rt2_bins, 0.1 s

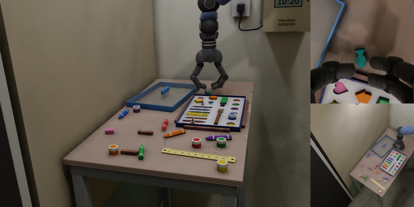R 654 -731 33, -1 0 -100, -96 -27 1, 19, tips 0 -22 159, 15 20 160, -15 20 160. Base. Camera 464 622 437, 29 -90 -32, -96 -29 -5

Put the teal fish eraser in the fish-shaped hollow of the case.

0 129 127 125 128 128 128 223 128 128 128 128 128 128 128 128 128 128 128 128
